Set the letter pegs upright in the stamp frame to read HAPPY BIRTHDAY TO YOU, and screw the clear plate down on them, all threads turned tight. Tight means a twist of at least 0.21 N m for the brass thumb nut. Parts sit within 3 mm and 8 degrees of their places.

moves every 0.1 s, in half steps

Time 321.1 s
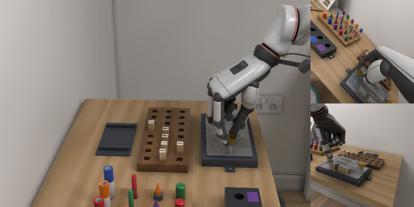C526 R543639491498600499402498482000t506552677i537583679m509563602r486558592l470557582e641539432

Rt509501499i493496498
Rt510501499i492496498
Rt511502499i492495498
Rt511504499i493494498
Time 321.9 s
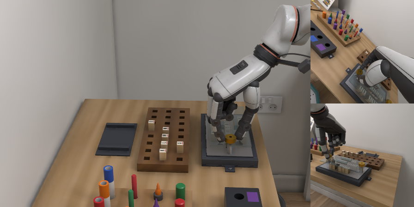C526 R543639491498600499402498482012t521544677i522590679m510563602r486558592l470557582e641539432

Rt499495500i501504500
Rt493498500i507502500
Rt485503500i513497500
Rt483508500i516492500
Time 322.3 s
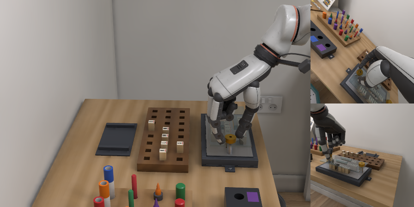C526 R543639491498600499402498482014t510542677i533591679m509563602r486558592l470557582e641539432

Rt488510500i512491500
Rt496509499i504492499
Rt503509499i497492498
Rt507508499i495492498
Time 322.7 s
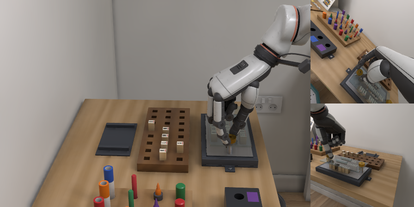C526 R543639491498600499402498482000t503552676i540582678m509563602r486558592l470557582e641539432

Rt507504500i496494499
Rt506502500i496495499
Rt507501500i495496498
Rt509501500i494497498
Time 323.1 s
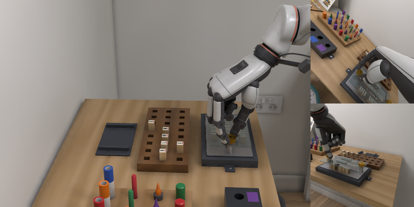C526 R543639491498600499402498482001t507551677i536583679m509563602r486558592l470557582e641539432

Rt510501499i493497498
Rt511502499i492496498
Rt512503499i492495498
Rt511505499i493494498
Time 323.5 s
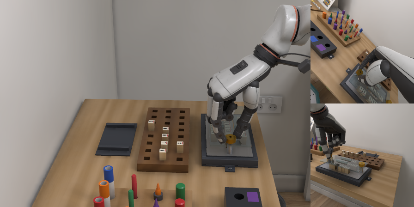C526 R543639491498600499402498482009t516546677i526588679m509563602r486558592l470557582e641539432

Rt509506498i495493498
Rt504498499i497501499
Rt502496499i499504499
Rt501495500i500504500
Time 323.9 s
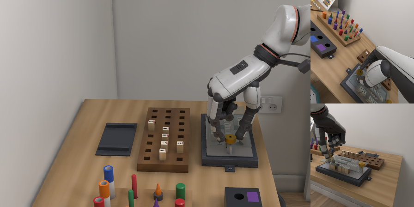C526 R543639491498600499402498482013t520542676i522591678m510563602r486558592l470557582e641539432

Rt497497500i505503500
Rt489501500i512499500
Rt483506500i516494500
Rt484509500i514491500
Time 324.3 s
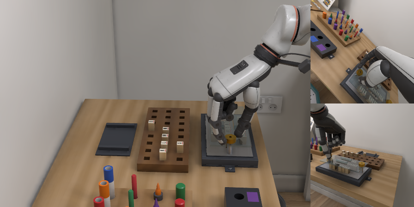C526 R543639491498600499402498482013t510542677i534590679m509563602r486558592l470557582e641539432

Rt493509500i507492500
Rt501509500i499492499
Rt506509499i495492498
Rt507506500
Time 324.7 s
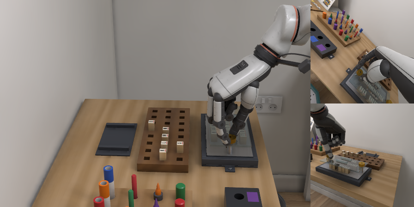C526 R543639491498600499402498482000t504553677i539582678m509563602r486558592l470557582e641539432

Rt506503500i496495499
Rt507502500i496495499
Rt508502499i494496498
Rt509501499i493497498
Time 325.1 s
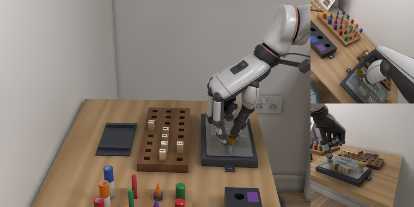C526 R543639491498600499402498482002t507550677i535584679m509563602r486558592l470557582e641539432

Rt511502499i492496498
Rt512503499i493495498
Rt511504499i493494498
Rt510506498i494493498
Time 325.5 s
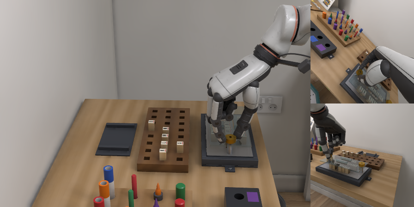C526 R543639491498600499402498482009t517545677i525588679m509563602r486558592l470557582e641539432

Rt506499499i496500499
Rt503497499i498502499
Rt502495500i500504500
Rt498496500i502503500
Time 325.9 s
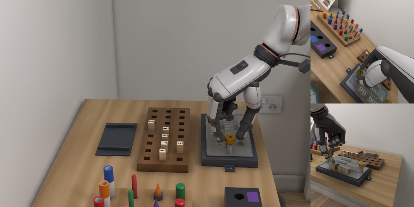C526 R543639491498600499402498482015t521541677i522591679m510563602r486558592l470557582e641539432

Rt491499500i509501500
Rt485505500i515496500
Rt483509500i516492500
Rt489509500i510491500
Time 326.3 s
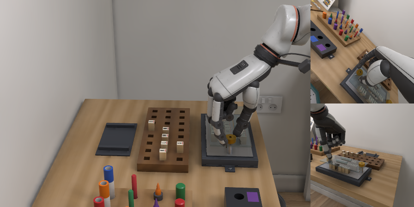C526 R543639491498600499402498482010t506544677i537588679m509563602r486558592l470557582e641539432

Rt498509500i502492499
Rt504509499i496492498
Rt507508499i495492498
Rt507504500i496494499
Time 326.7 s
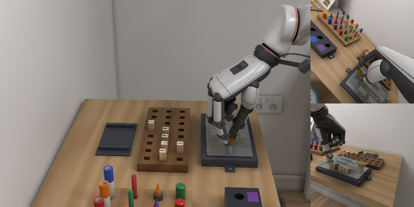C526 R543639491498600499402498482000t504553676i539582679m509563602r486558592l470557582e641539432

Rt507502500i496495499
Rt508502500i495496498
Rt509501499i493497498
Rt510502499i492497498
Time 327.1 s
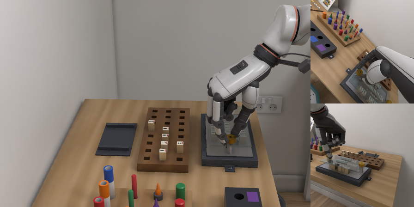C526 R543639491498600499402498482004t509549677i533586679m509563602r486558592l470557582e641539432

Rt512502499i492496498
Rt512504499i493494498
Rt511505498i494493497
Ri496493498
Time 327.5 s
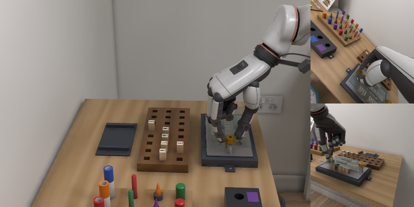C526 R543639491498600499402498482010t519545677i523588679m509563602r486558592l470557582e641539432

Rt503498499i497501499
Rt501495500i499504500
Ri500504500
Rt494498500i506502500
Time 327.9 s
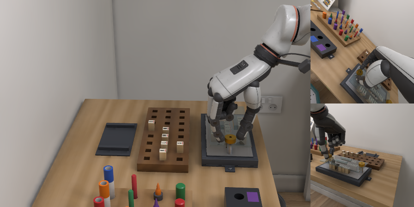C526 R543639491498600499402498482016t521540677i522592679m510563602r486558592l470557582e641539432

Rt487502500i513498500
Rt483507500i517494500
Rt486509500i513492500
Rt494509500i505492500
